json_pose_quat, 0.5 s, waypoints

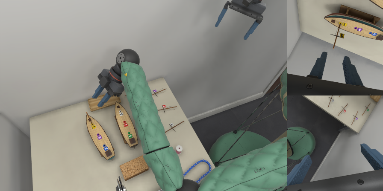R 453 -65 398, 22 19 -96, 97 -10 20, 110. L 893 300 218, 47 54 -69, -80 60 -8, 36. Camera 555 677 895, 20 -55 -81, -95 -32 -2
{"right": {"position": [0.453, -0.065, 0.398], "rotation": [0.004, 0.726, 0.672, 0.146], "gripper": 0.110}, "left": {"position": [0.893, 0.300, 0.218], "rotation": [0.364, -0.425, 0.816, 0.143], "gripper": 0.036}}

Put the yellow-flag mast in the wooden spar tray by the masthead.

{"right": {"position": [0.452, -0.064, 0.398], "rotation": [0.004, 0.726, 0.672, 0.147]}, "left": {"position": [0.913, 0.310, 0.192], "rotation": [0.349, -0.402, 0.829, 0.169]}}
